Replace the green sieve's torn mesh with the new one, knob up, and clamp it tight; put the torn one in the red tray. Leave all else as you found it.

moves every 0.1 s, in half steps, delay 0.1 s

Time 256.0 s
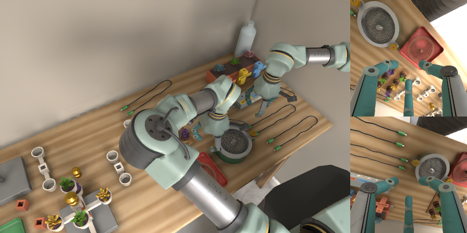C553 R583683399500600500405500468051t500467647i529517647m471517647e653625397 L534683362500600500524500403050t500533647i529483647m471484647e490602311

hold
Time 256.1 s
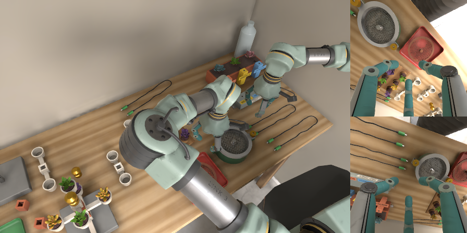C553 R583683399500600500405500468051t500467647i529517647m471517647e653625397 L534683362500600500524500403050t500533647i529483647m471484647e490602311

done
